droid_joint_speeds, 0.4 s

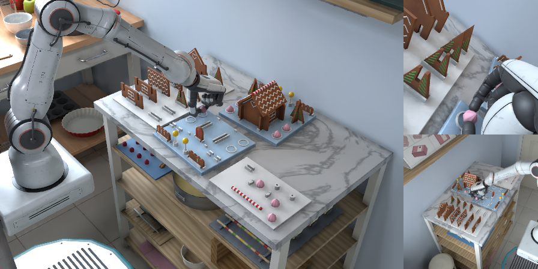R joints 16 17 114 43 20 -69, 656 -100 28, 3 0 -100, 100 9 3, 8, tips 25 45 154, 25 86 157, 9 63 92, -15 60 82, -31 58 74. Torso joints 466. Base. Camera -324 -1167 1031, 54 59 -61, 74 -67 1

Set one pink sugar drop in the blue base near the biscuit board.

[0.00, 0.04, 0.02, 0.14, -0.04, -0.13, 1.00, 0.000, 0.000, 0.000, 0.000, 0.000, 0.000, 0.000, 0.000, 0.000, 0.000, 0.000, 0.000, 0.000, 0.000, 0.000, 0.000, 0.000, 0.000, 0.000]
